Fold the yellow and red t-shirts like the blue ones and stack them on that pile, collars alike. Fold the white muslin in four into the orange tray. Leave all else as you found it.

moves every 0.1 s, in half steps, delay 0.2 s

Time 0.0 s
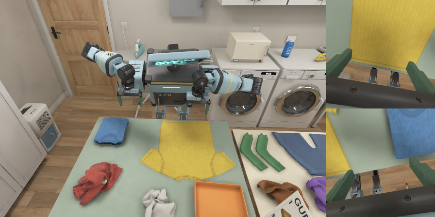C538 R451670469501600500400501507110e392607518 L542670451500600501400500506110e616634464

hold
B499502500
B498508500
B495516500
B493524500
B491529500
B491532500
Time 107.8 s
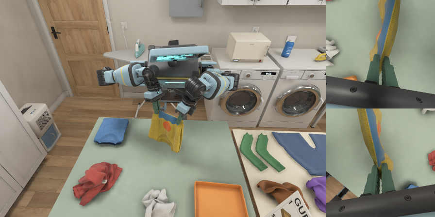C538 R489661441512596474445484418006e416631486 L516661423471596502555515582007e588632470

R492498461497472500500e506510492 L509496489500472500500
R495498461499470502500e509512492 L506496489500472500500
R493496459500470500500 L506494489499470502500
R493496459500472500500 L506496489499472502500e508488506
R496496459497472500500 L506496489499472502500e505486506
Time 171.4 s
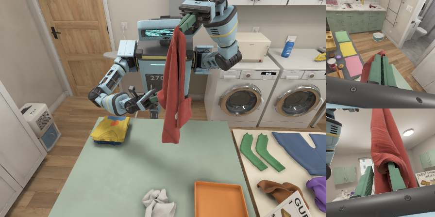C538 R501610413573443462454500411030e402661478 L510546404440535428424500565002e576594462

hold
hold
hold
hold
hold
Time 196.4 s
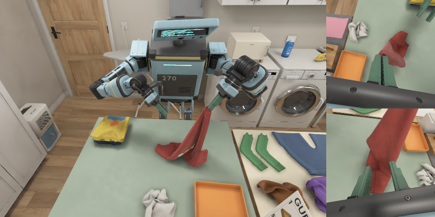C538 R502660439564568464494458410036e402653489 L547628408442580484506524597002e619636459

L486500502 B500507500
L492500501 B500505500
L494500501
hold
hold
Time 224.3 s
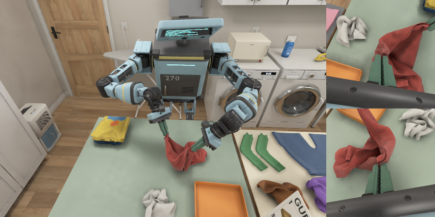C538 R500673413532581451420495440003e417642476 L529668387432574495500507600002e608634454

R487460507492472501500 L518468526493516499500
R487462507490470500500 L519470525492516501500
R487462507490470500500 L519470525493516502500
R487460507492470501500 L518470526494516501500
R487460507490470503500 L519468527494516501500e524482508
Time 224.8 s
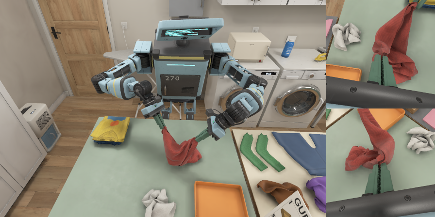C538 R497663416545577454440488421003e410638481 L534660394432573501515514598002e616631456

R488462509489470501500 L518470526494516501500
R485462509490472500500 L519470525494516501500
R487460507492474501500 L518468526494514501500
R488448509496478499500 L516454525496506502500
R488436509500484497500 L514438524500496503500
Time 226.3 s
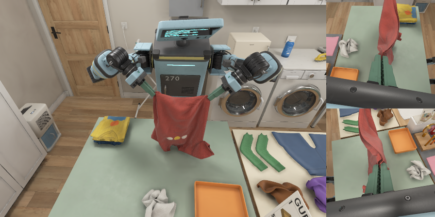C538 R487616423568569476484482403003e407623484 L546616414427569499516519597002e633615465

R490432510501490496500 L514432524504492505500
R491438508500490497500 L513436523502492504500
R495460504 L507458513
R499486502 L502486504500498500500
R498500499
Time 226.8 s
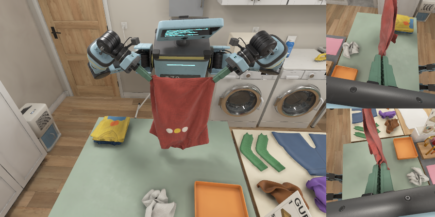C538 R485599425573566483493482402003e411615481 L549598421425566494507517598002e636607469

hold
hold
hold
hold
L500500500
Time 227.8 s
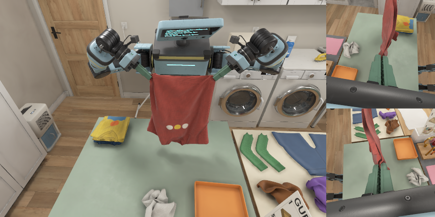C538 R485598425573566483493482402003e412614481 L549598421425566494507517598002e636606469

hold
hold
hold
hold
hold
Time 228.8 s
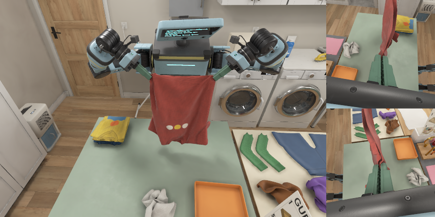C538 R485598425573566483493482402003e412614481 L549598421425566494507517598002e636606469

hold
hold
hold
hold
hold
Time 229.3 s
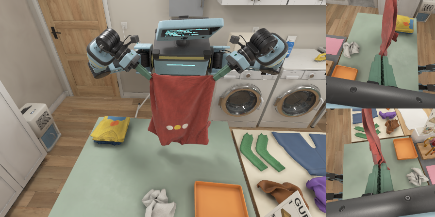C538 R485598425573566483493482402003e412614481 L549598421425566494507517598002e636606469

hold
hold
hold
hold
hold
R496500499 L504500501
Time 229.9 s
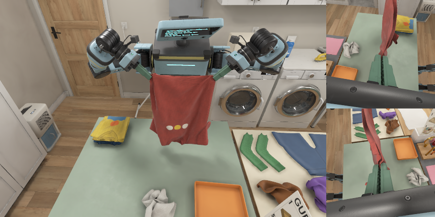C538 R485598425573566483493482402003e412614481 L549598421425566494507517598002e636606469

R492500501 L508500499
R489500501 L511500499
R489500501 L511500499
Re495496506
hold
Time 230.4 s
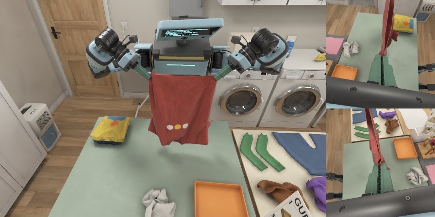C538 R483598425573566483493482402003e411614481 L551598421425566494507517598002e636606470

hold
hold
hold
hold
hold
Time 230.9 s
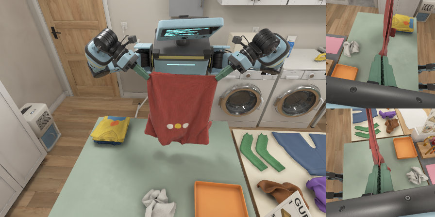C538 R482598425573566483493482402003e411614482 L552598420425566494507517598002e637606470

hold
hold
hold
hold
hold
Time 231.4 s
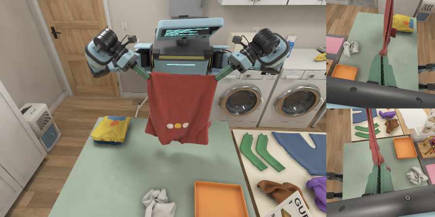C538 R482598425573566483493482402003e411614482 L552598421425566494507517598002e637606470

hold
hold
hold
hold
hold
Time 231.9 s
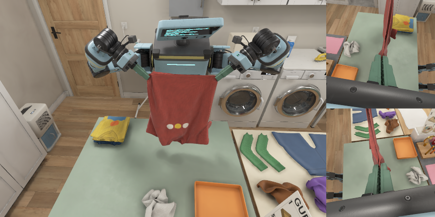C538 R482598425573566483493482402003e411614482 L552598421425566494507517598002e637606470

hold
hold
hold
hold
hold
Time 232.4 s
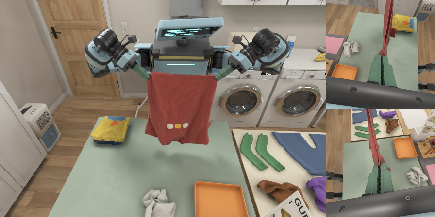C538 R482598425573566483493482402003e411614482 L552598421425566494507517598002e637606470

hold
hold
hold
hold
hold
hold
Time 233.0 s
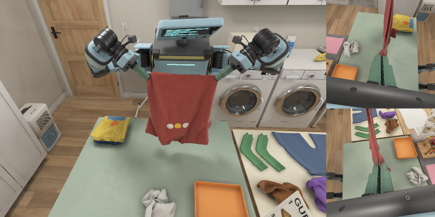C538 R482598425573566483493482402003e411614482 L552598421425566494507517598002e637606470

hold
R499498504 L499498504
R500498526504500501500 L500498526504498498500
R503496548507500501500 L503498548507498498500
R504496561510500500500 L504496561510500497500
R502496562510498500500 L505496562510500497500e523492520
R502498560510498503500 L504498561510500497500
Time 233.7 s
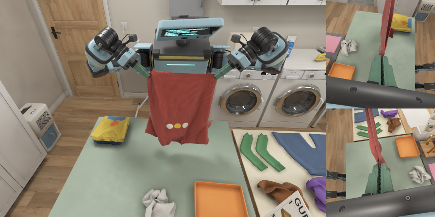C538 R482598430572567484492485401003e409614484 L552598426426567495506515599002e639606472

R502498560510500503500e480492523 L503498558510500497500
R504496561510500500500 L502496560511500496500
R502496562510500500500 L504498561511500496500
R501494561509498502500 L504496561508500496500e515490519
R502498560510498503500 L503498558510500497500e515490519
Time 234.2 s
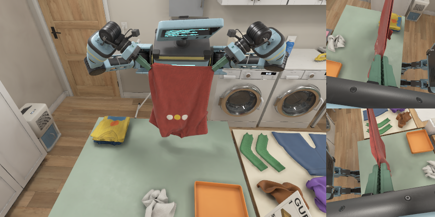C538 R483597447571570490493494400003e403614489 L553597442428569501506506600002e644605476

R505502559512500501500 L502502560510500497500
R505504559512500501500 L505506559512502497500
R505504559512498501500 L506506560512502497500
R506506560512498501500e488496519 L505506559511500496500
R506506560512500501500e484496523 L505506559511500496500
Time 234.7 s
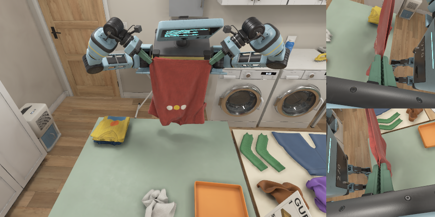C538 R483597463570572497492503400003e399613494 L553597458430571507507497600002e648604481

R505506562512500501500e487498520 L504506561512502497500
R505508559513498503500e488502516 L505508559512502497500
R505506559512498501500e491494518 L505504559511500496500
R505506559512498501500 L505506559512500497500
R504506556512498501500 L503508558510500497500
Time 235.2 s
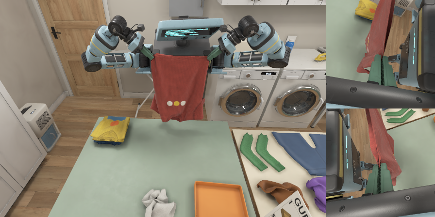C538 R485599479568573505493513401003e396613499 L554599475433573515507486599002e652604485

R503528535 L503530535508502496500e511508511
R501548511503500502500 L503546512504502495500e514514511
R500558500502498504500 L501556498501502496500e514520508
R499558494501498506500 L499558494499502494500
R499556479498498506500 L499558479496500495500
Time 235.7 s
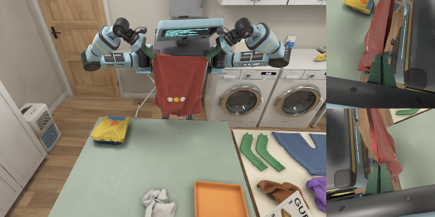C538 R485606491567574510493520402003e393615504 L555605486435574520507479598002e655606489

R495554461495500506500e500514500 L498554460494500495500
R495556451497500508500 L496554449495502494500
R495554448495498506500 L496554449495502494500
R495556448494498508500 L496556449495500494500
R495554451494500508500 L496554449494500495500
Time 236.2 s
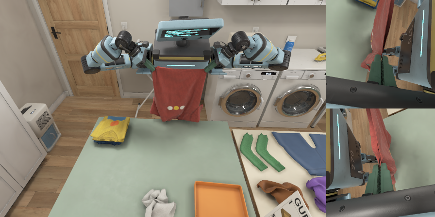C538 R485621483563577510493518402003e391620504 L555620479439577519507482598002e656611487

R497554452495500506500 L497554452494500495500
R496554449495500506500 L497554452493500492500e493510487
R494554450494500508500 L496552449493500492500
R494554450494500508500 L496552449494500495500
R495556451495500506500 L497556452494500495500
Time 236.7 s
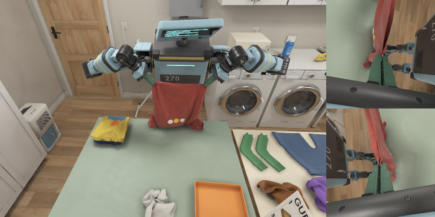C538 R484635470558581507493513401003e393627500 L554635465444581515507486599002e653616483

R498554450495500506500 L498554450492502494500
R496554449494500508500 L496554449493500492500
R495554448494500508500e509512485 L495554448495500494500
R495554448494500508500 L496554446492500494500e483512482
R495554448494500508500 L498554448492500494500e485512483
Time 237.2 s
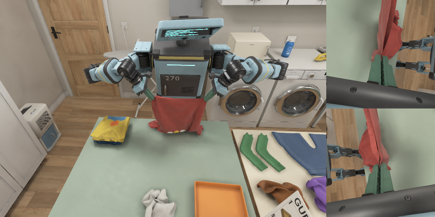C538 R483650456552585503493508401003e396632496 L553650451449585511507492599002e650620478

R495554448492500507500 L498552448492500494500e479508481
R495558448492500507500 L496558449492500494500
R495552448491500508500 L495552448491500495500
R495556448494500508500 L496556449492500494500
R496554449494500508500 L496554446492500494500
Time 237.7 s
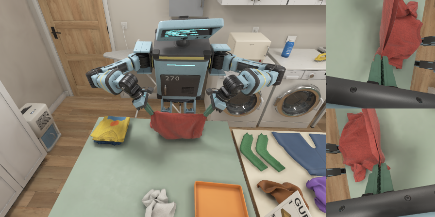C538 R482664442547588498493501400003e400636491 L552664437453588505507498600002e645624472

R496554449494500508500 L496552446492500494500
R495554448494502508500 L498552448492498494500
R495556448494502508500 L496554449492498494500
R495556448492500507500 L495556448492500494500
R495554448492500507500 L496554446491500493500e467512480
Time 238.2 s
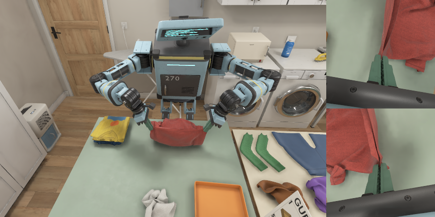C538 R481679428540591493493496400003e406641486 L551679423458591499507504600002e638630467

R496550446491502508500 L497550445491498493500
R496546444489502507500 L496546444489498494500
R496546444489500507500e527510481 L496546444488500496500
R494548442489500507500 L497546442488500496500
R494544442489502507500 L497546442488498496500
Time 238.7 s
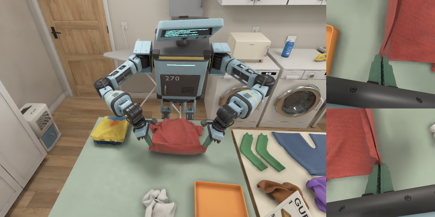C538 R480693413535593486493488401003e413647480 L550693408464593492507511599002e629635462

R494548445489502507500 L497546442488498496500
R494546442488502506500 L496544444488500496500
R494546442489500507500 L496544444488500493500
R494546445489500507500 L494544442486498495500e451518488
R495542448489502507500 L496542446488498496500e453518489
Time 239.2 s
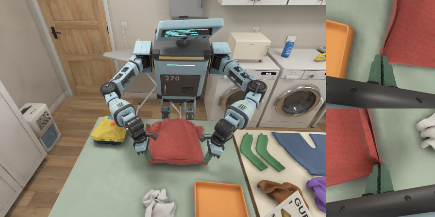C538 R479706397529593478493479403003e422651475 L549706393467593483507521598002e619641458

R497526468 L498526466
R499510489
R498498499
hold
L500502500
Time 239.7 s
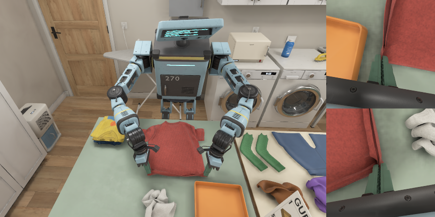C538 R478714387525593472494473404003e431654471 L548714382471593476507527596002e610645455

hold
hold
hold
hold
L500498500
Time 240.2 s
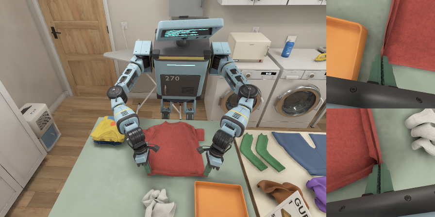C538 R478714387525593472493472404003e431654471 L548714382471593476507527596002e610645455

R501496498 L500496500
R501496498498500499500e490502497 L501496498e508502496
Re484508495 Le513506493
R497500500e482516494 L500500500498500499500e517512491
Re482516494 Le517512491
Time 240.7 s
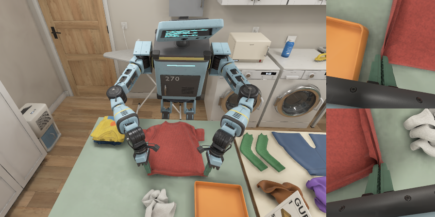C538 R478714387525592471493472404003e431654471 L548714382471593476507527596002e610645455

Re482520491 Le517518491
Re482526491 Le519520489
R501496498e483526489 Le517522491
Re485526491 L498498499e515522491
R501496498e487526490 Le513524493
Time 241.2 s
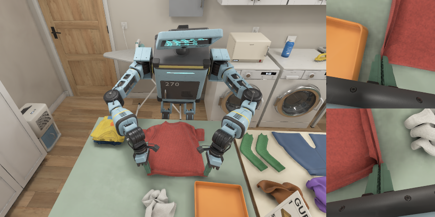C538 R478714387525592471493472404003e426659469 L548714382471593475507528596002e615650453

Re489528491 Le513524493
Re491528493 Le511524493
R500500500e492526494 Le509524495
Re493524492 L500500500e506522495
Re495520494 L500502500502500501500e506520495
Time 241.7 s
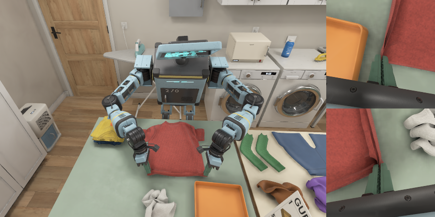C538 R478714387525592471493472404003e422667467 L548714382471593475507528596002e618656451

Re496518495 L500502500e505518496
R498500499e498514496 Le502514497
R500502500e500512497 L500502500e501510498
R500504500e500508497 Le501506498
hold
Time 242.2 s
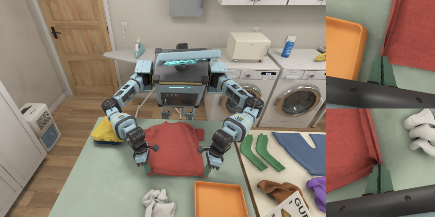C538 R478714387525592471493472404003e421672466 L548714382471593476507527596002e620661450

R500502500
hold
hold
hold
R500504500503500500500
R500506500513500500500 L500504500511498499500
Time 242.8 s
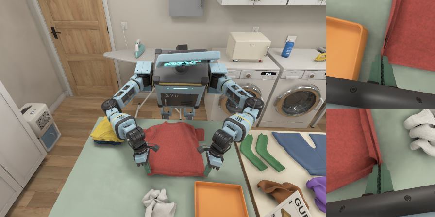C538 R478714387525592471493472404003e421673465 L548714382471593476507527596002e620662449

R500506500524500498500 L500508500524498498500
R500508497530502498500 L500508497530500498500
R500508497531502499500 L500508497531500496500
R500508500531500499500 L500506500529500495500
R500508503530500498500 L500506500528500496500
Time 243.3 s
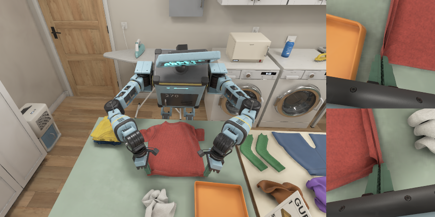C538 R478715387526595485493487401003e427672462 L548715382471595489506513599002e614663447

R502508501530500498500 L501506498528498496500
R500508500528500496500 L500506500528498496500
R500508503518500499500 L499504502518500499500
R500506503507500501500
R499504502
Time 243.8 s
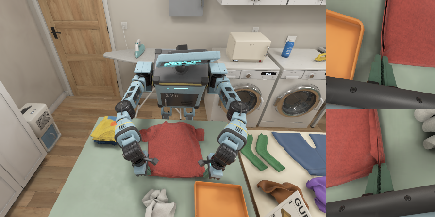C538 R478716386529595512493514401003e445669455 L548716382474595515506486599002e595664444

hold
L501502498
hold
R498504499500500500513 L500500500501500498514
R498502499
